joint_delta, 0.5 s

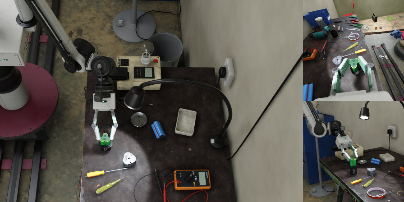R joints -63 46 157 -54 67 75, 500 527 99, 84 1 -54, 1 -100 -1, 32. Torso joints 274. Base. Camera 1056 590 1345, -49 8 -87, 4 100 7

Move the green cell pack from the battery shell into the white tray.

R500491493499500500489
